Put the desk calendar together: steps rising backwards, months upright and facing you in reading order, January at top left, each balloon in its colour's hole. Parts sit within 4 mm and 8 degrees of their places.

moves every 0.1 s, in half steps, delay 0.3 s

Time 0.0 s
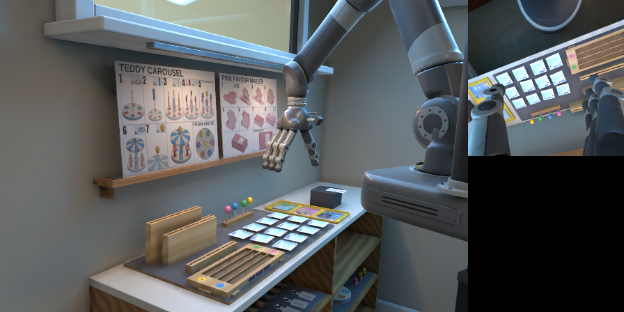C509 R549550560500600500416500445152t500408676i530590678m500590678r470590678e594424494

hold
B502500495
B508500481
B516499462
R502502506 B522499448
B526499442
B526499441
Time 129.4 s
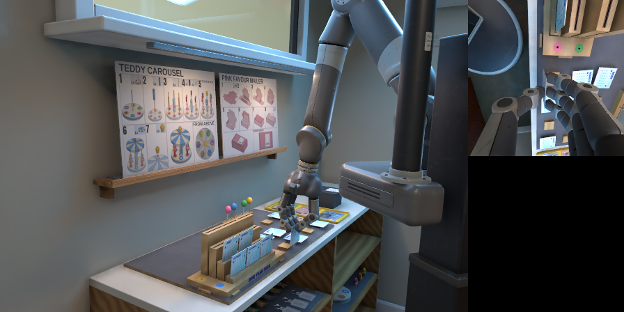C509 R549595546487599509418484555000t500487675i530507678m500508677r470508678e579431520

R415464450507500495500e467486429
R423474438
R432488425502500499500
R449500433502500499500
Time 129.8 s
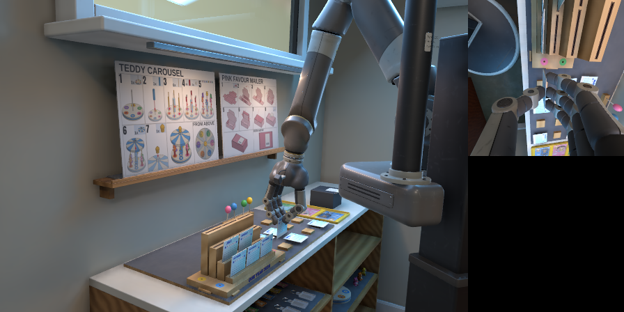C509 R535587538490599513418484555000t500487675i530507678m500508677r470508678e572427504

R467508453502500499500
R483510477
R494504492
R498500496
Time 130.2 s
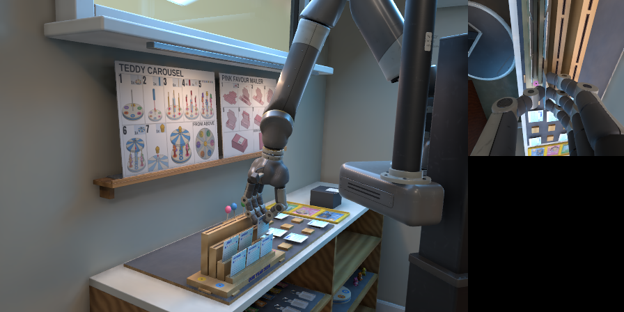C509 R521585524491598515418484555000t500487675i530507678m500508677r470508678e565428493

hold
hold
hold
hold
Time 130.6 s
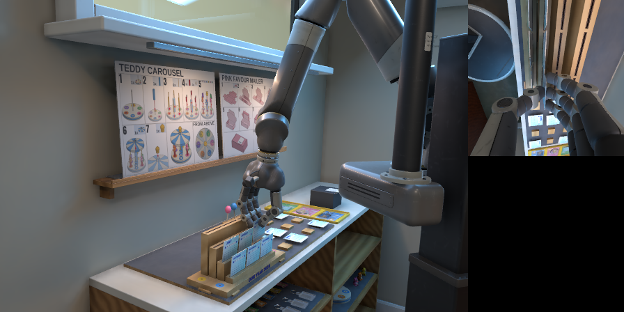C509 R520586521491598515418484555000t500487675i530507678m500508677r470508678e563428492

R502500499502500499500
R501502497504500498500i500497499m500497498
R498504496506500498500
R499506498
R499506498502500499500
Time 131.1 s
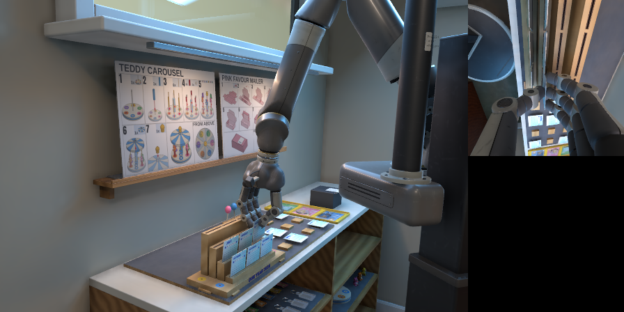C509 R520586521492598516418484554000t500487675i530507678m500508677r470508678e563429491

R500504500
R499504498
R498504496
R497504499
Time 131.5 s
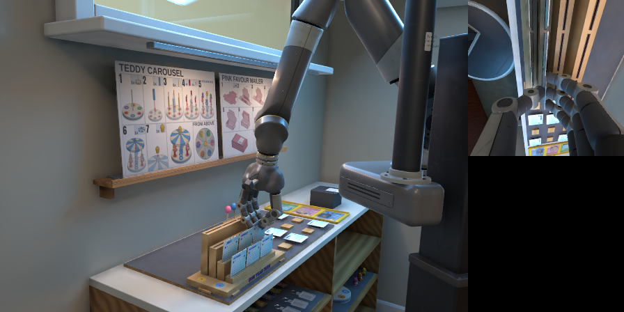C509 R520587521493598518417484554000t500487675i530507678m500508677r470508678e560429488

R501504502495500504500
R504506505492500506500
R506508508488500507500
R506508508488500507500
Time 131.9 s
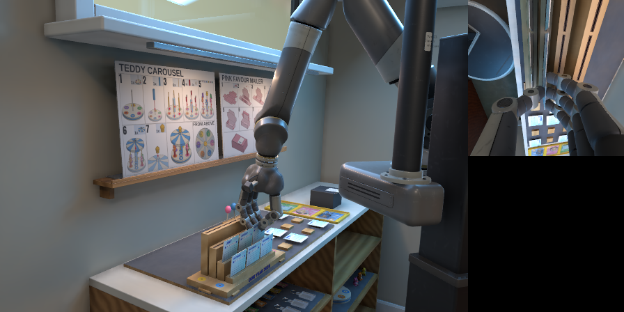C509 R519588520492598518417484554000t500487675i530507678m500508677r470507678e560430490

R505504507492500506500
hold
hold
hold
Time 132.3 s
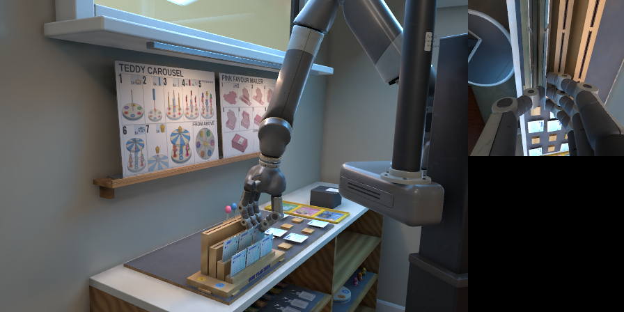C509 R520590522487599510418484555000t500487675i530507678m500508677r470508678e564430500

Rt500505498m500498499
Rt500502499i500498499m500499499r500498499
Rt500499500i500501500m500501500r500501500
Rt500498500i500502500m500502500r500502500
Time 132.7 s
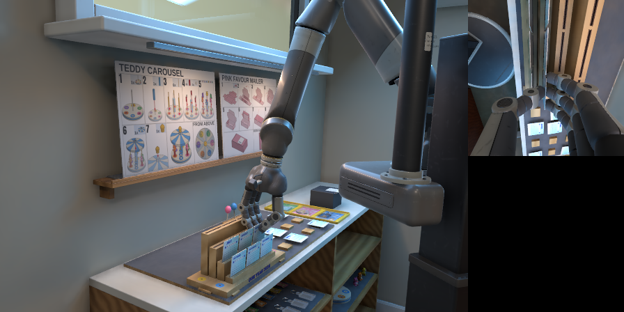C509 R520590522487599509418484555000t500487675i530507678m500508677r470508678e564430501

Rt500497500i500503500m500503500r500503500
Rt500497500i500503500m500503500r500503500
Rt500498500i500505500m500503500r500505500
Rm500503501
Ri500503500m500503501r500503500
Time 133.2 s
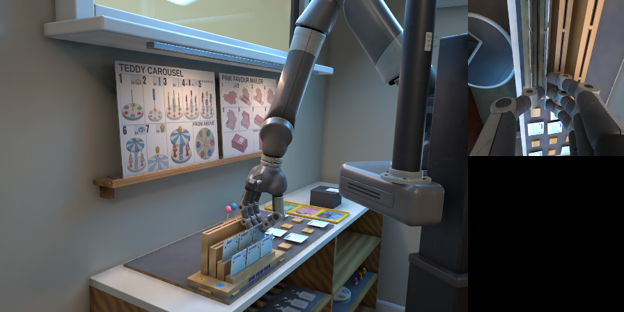C509 R520590522487599509418484555004t500484675i530510678m500511677r470511678e564430501

R502498499i500502500
R504498498
R504498498
hold
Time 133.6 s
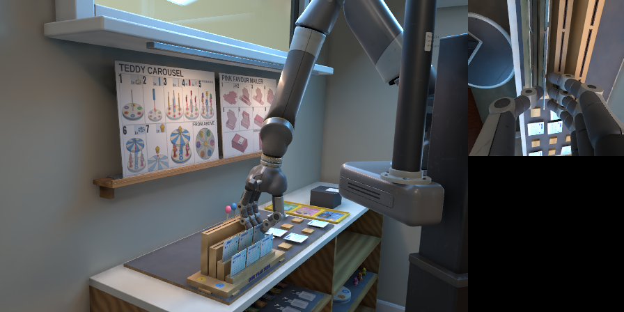C509 R520590522487599509418484555008t500483675i530514678m500514678r470514678e564430501

hold
R500484500
R503466503
R515458520
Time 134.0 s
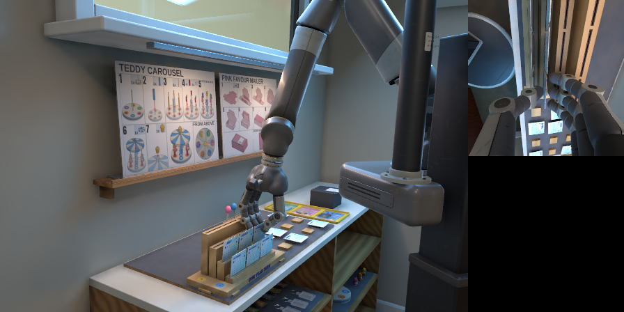C509 R521589522487599509418484555008t500483675i530515678m500514678r470515678e565430500

R528462538t500495500i500505500m500505500r500505500
R543482560t500487500i500513500m500514500r500513500
R554504575t500480500i500518500m500518500r500518500
R556522578i500516500m500516500r500516500
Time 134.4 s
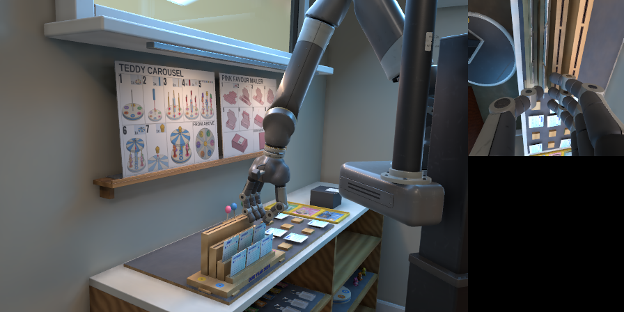C509 R524581526486599510418483555010t500482675i530516678m500515678r470516678e574425501

R555532576t500489500
R554538575
R554538575
R555536576
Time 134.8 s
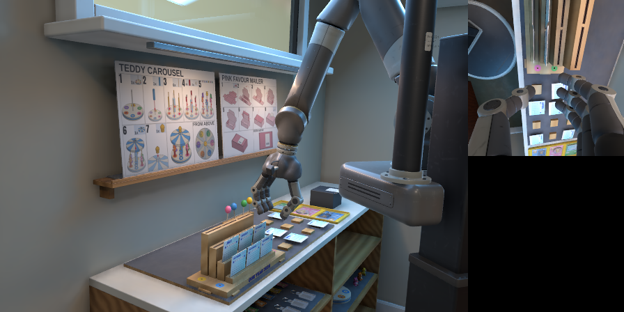C509 R536585543486599509418484555047t500464676i530534678m500534678r470534678e581427514

R554538575
R550542570
R544546561
R530544539
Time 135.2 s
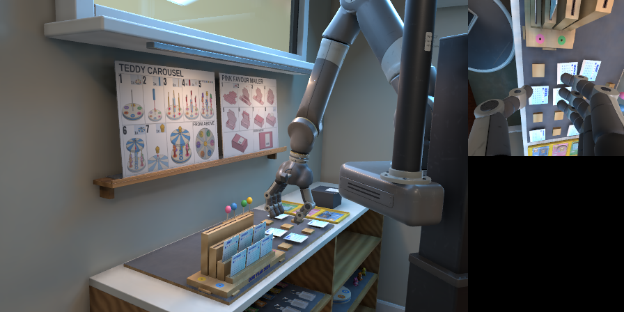C509 R548594559486599509418484555050t500462676i530536678m500535678r470535678e586434529

R514538518
R504522505
R498508501
hold
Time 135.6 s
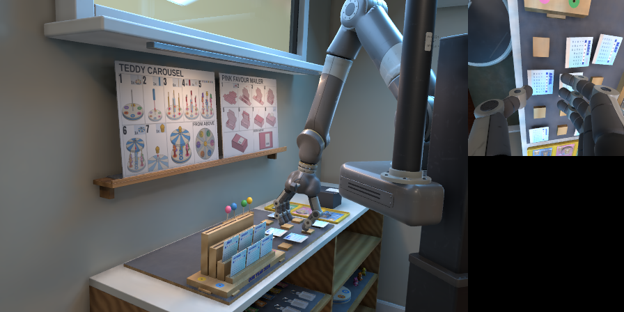C509 R555603568486599509418484556050t500462676i530536678m500535678r470535678e588442540

R500500500499500498500
hold
hold
hold
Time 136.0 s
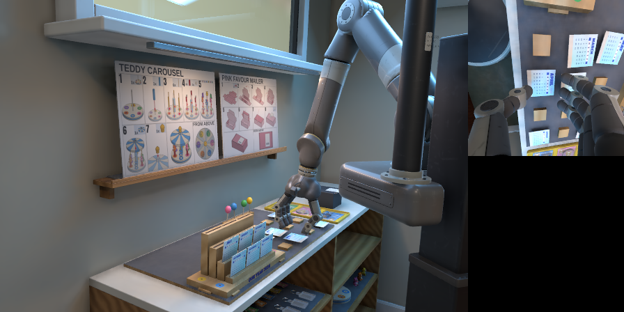C509 R555605569487599509418484556050t500462676i530536678m500535678r470535678e587443540

R500510500
R499522498
R499524498
R500516500
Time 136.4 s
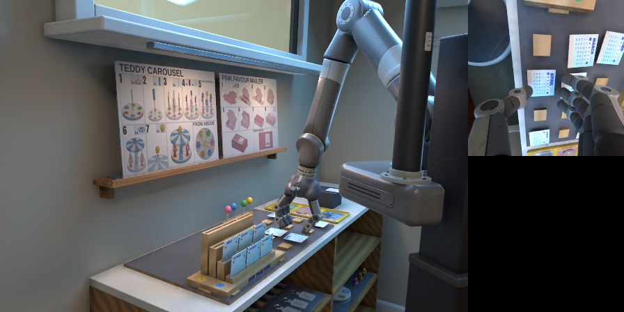C509 R555605569487599509418485555050t500462676i530536678m500535678r470535678e586444540

R497508503
R493504505
R494506502
R498506501
